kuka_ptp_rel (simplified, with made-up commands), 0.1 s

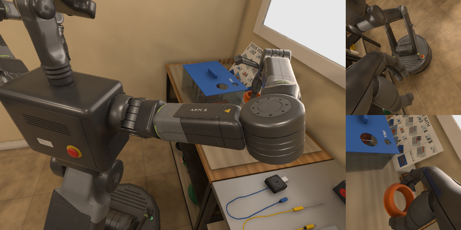R joints 40 120 -36 106 108 -51 10, 349 -552 295, 0 0 -100, 98 -18 0, 67, tips 16 6 124, 23 88 125, 6 88 125, -10 43 56, -22 42 51. L joints -27 133 15 91 -36 90 39, 379 397 251, 19 10 -98, 85 49 21, 32, tips 14 -24 124, 23 -70 125, 6 -70 125, -10 -40 66, -22 -39 59. Torso joints 283. Base. Camera -329 -409 719, 73 20 -66, 29 -96 4

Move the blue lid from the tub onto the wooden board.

R: PTP_REL {A1 0.06, A2 0.02, A3 -0.06, A4 0.01, A5 0.03, A6 0.01, A7 -0.04}
R: GRIP(52.6)
L: PTP_REL {A1 0.06, A2 -0.01, A3 -0.02, A4 0.06, A5 -0.01, A6 -0.01, A7 0.03}
L: GRIP(31.8)
SET_base({forward 5.1, left 8.9, turn_left -2.19})
